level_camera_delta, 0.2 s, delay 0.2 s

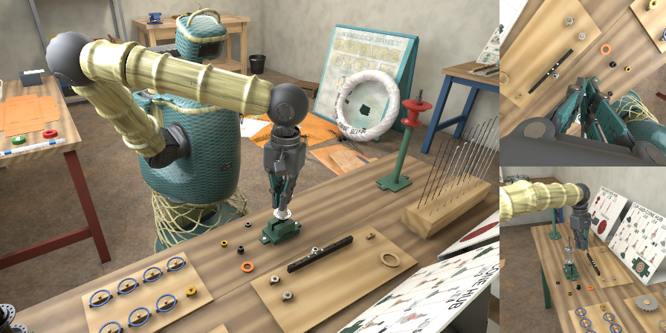R 79 451 592, 1 100 -2, -88 2 48, 5. Base. Camera 622, 0 52 85, 100 0 0

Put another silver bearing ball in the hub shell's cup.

R498499500501503501497 B500500500
